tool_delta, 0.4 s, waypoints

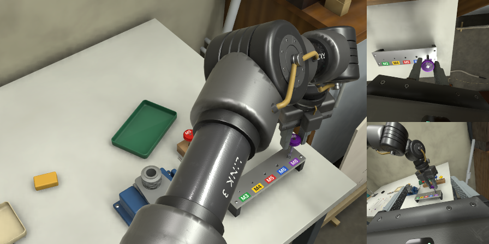R 399 627 530, -80 7 60, 60 21 77, 110. L 236 758 625, 0 100 0, 94 0 34, 30. Camera 856, 1 75 66, 100 -1 0

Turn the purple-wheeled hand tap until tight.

R500500500 L499500499500500505515
